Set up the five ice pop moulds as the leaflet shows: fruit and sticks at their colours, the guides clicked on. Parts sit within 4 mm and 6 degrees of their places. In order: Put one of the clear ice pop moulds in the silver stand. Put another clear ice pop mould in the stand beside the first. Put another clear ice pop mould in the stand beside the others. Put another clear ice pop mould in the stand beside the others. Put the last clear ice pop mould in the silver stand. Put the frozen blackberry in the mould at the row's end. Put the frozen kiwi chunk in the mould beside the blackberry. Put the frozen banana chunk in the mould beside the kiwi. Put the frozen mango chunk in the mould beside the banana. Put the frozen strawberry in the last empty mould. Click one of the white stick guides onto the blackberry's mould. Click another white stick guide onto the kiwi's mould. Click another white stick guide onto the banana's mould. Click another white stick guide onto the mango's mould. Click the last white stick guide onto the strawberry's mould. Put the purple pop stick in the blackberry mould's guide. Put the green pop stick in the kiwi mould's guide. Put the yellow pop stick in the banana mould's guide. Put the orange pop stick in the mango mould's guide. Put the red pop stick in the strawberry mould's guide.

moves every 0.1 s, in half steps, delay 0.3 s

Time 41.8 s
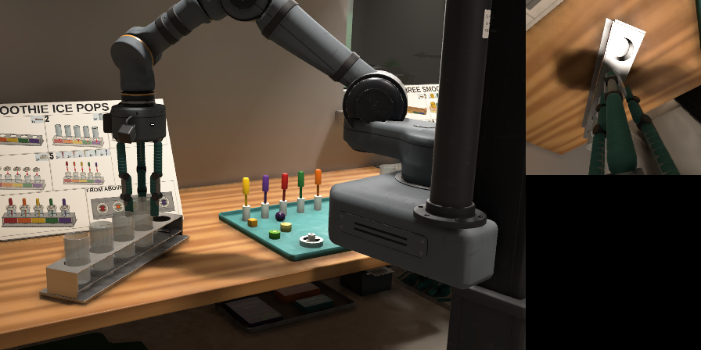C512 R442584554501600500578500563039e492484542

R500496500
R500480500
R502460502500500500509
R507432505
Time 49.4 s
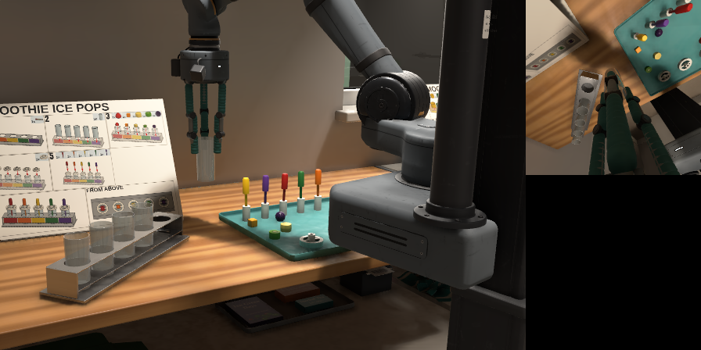C512 R467559586501600500578499563038e516472557

R478540487
R495522497
hold
hold
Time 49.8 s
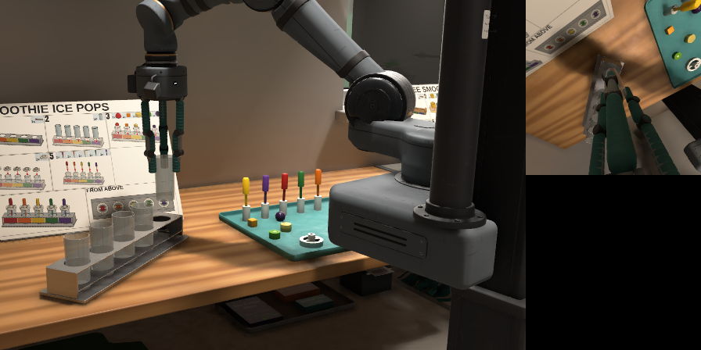C512 R449567575501600500578499563038e501480552

hold
R498506488
R499514478
R499528478
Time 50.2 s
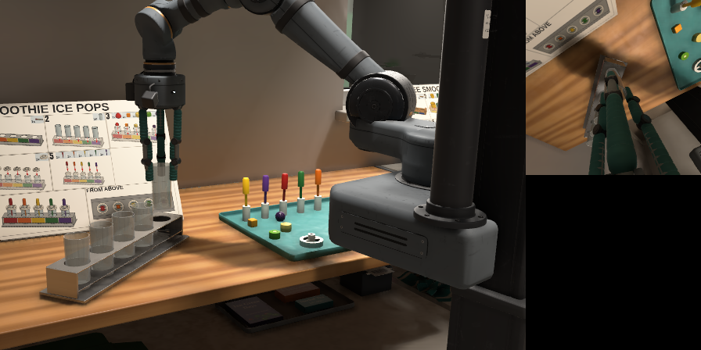C512 R449570574500600500578500563038e501480552

R500542486
R501552494
R500552500
R500540500
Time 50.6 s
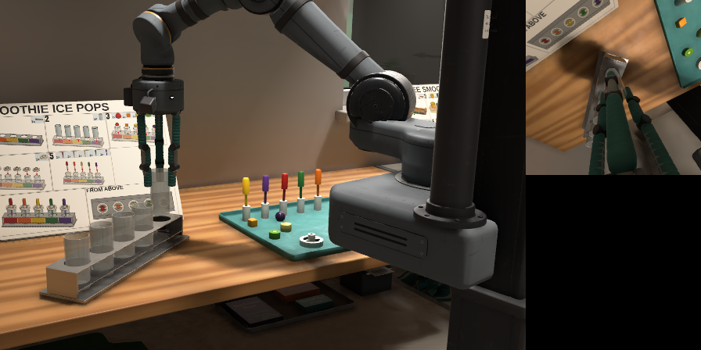C512 R448573571500600500578500563038e500480550

R500528500500500500514
R500514500
R500504500
hold
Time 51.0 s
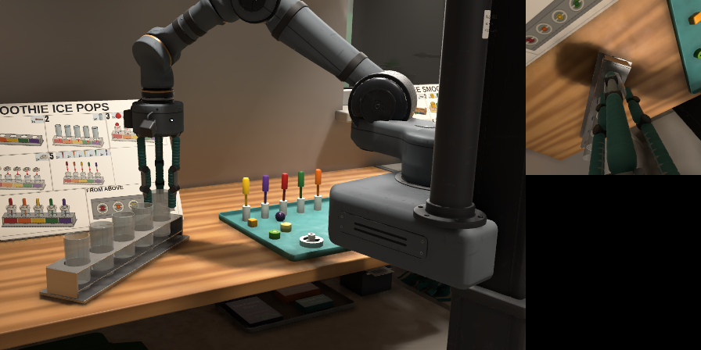C512 R448583570500600500578500563038e498484551

hold
hold
R500498500
R500482502
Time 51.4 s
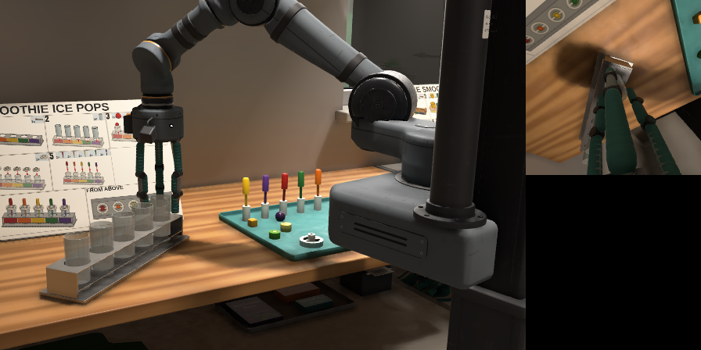C512 R448586570500600500578500563053e497485551

R500460502500500500490
R505432503
R513416506500498500500
R529420516
R547438527500498500500
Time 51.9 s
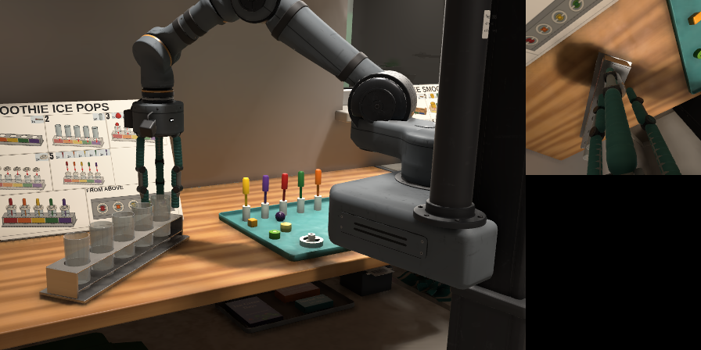C512 R448583570500600500578500563053e498483551

R571466541500496498500
R591490553498494498500e572478531
R602500559498492498500
R609500562500492500500
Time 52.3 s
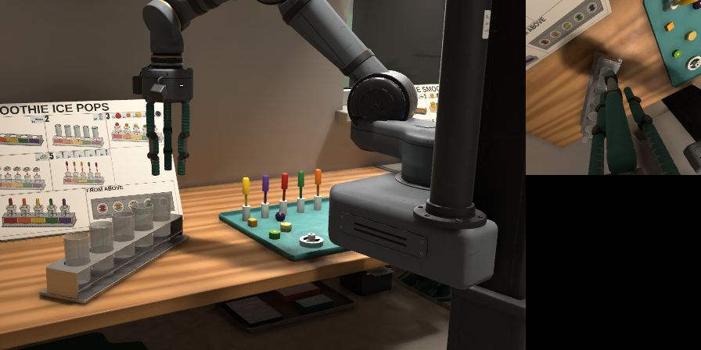C512 R454565573499600501577500564043e507475551

R607498560500492500500
R606498558500492498500
R607498562500494498500
R605500561500494498500
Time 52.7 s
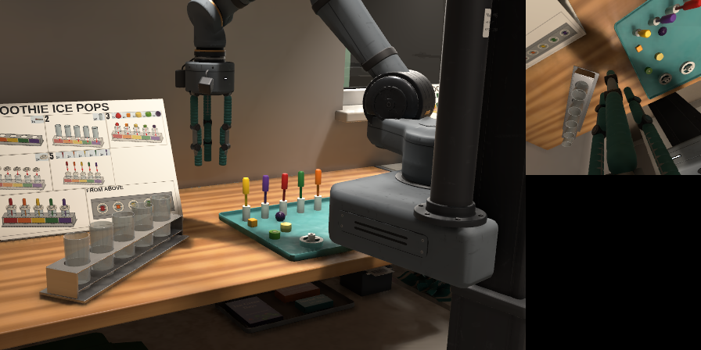C512 R476564586499600500573500568043e523470557

R593506552500494500500
R575520541500494500500
R551552528500496498500
R533586519500496498500
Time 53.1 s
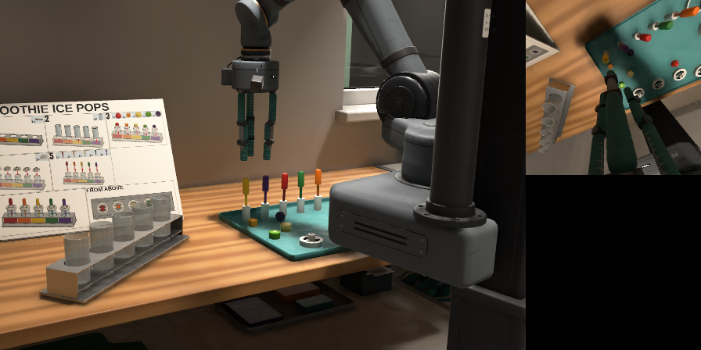C512 R499563600500600500569500572043e538467563

R518600511
R509594505502498500500
R504572501
R500546500
